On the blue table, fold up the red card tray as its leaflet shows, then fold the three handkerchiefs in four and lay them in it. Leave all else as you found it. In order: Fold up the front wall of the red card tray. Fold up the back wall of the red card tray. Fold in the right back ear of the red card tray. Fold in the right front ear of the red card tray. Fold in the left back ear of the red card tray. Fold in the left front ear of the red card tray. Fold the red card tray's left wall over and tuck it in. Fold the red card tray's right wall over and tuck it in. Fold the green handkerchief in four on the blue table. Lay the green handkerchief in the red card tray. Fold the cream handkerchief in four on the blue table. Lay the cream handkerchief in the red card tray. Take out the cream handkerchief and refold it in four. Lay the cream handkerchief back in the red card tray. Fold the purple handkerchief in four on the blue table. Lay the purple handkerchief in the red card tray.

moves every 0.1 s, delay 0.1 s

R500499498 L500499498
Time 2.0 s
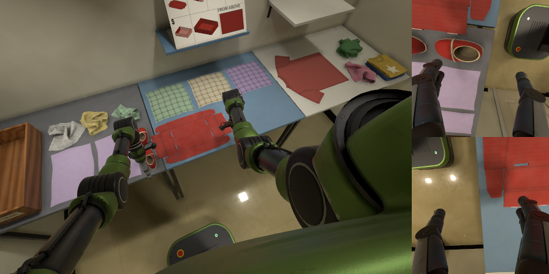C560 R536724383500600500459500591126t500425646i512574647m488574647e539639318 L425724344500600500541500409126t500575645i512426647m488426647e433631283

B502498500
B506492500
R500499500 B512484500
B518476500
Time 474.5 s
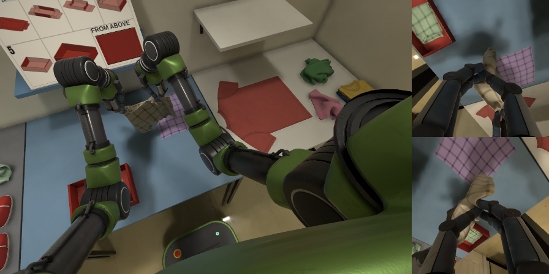C560 R453641377501600500594499465000t500495645i512504646m488504647e512635313 L423642363500600499511501599000t500505645i512499647m488497647e434636277

R503519491 L504519491
R504519489 L505519489
R505518487 L506518487
R507517485 L507516485
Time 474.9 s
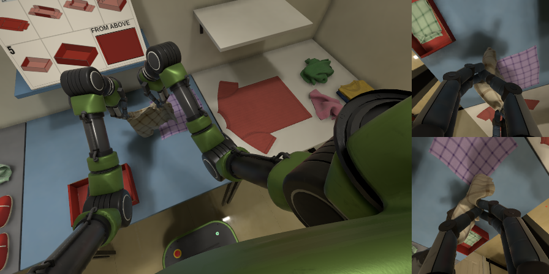C560 R454648374501600500594499465000t500495645i512504646m488504647e514639309 L424648360500600499511501599000t500505645i512499647m488497647e436640271

R507516483 L507515483
R508515482 L508515482500501500500
R508514482 L508515482
R508515483 L508515482
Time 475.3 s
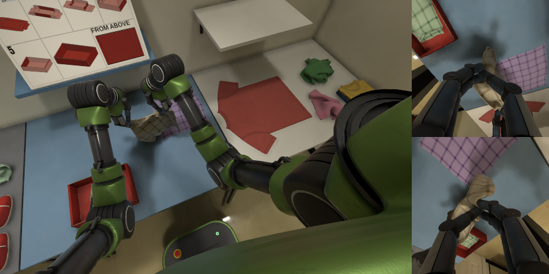C560 R456653369501600500594499465000t500495645i512504646m488504647e517642304 L426653356500600500511500599000t500505645i512499647m488497647e437643266

R508515483 L508515483
R508515483 L508515483
R508514483 L508515482500501500500
R509515482 L508515482
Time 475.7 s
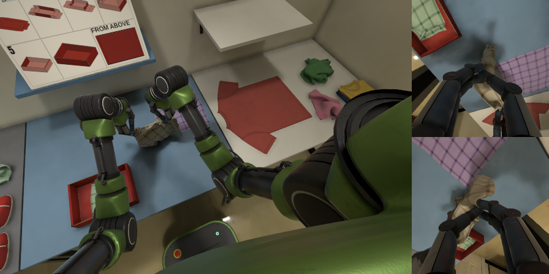C560 R459659363501600500594499465000t500495645i512504646m488504647e522647297 L429659349500600500512500599000t500505645i512499647m488497647e439648257

R508515482 L507514483
R508515482 L508515483
R508515483 L508515482500501500500
R508516483 L508515482
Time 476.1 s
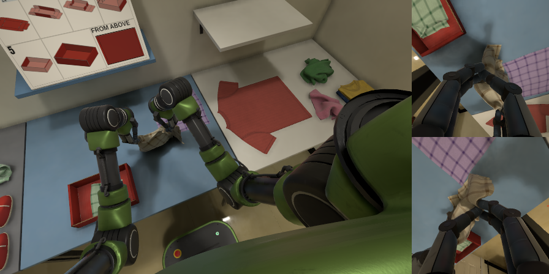C560 R462664358501600501594500465000t500495645i512504646m488504647e525649292 L431664344500600500513500599000t500505645i512499647m488497647e440650252

R508515483 L507515483500501500500
R508515483 L507515483500501500500
R508515483 L507515483500501500500
R508515483 L508515483500502500500
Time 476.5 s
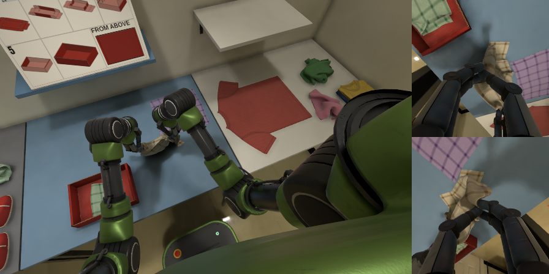C560 R465670352501600500594499465000t500495645i512504646m488504647e531652285 L434670338500600500514500599000t500505645i512499647m488497647e442653243

R508515483 L508516482
R508516482 L508515483
R508515483 L508515483500501500500
R508515483 L508515483
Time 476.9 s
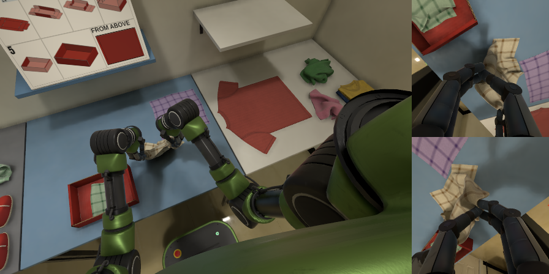C560 R467675347501600500594499465000t500495645i512504646m488504647e535653280 L436675333500600500516500599000t500505645i512499647m488497647e443654237

R508516483 L507515483500501500500
R508516483 L507516483500501500500
R508515483 L507516483500502500500
R508515483 L508516482
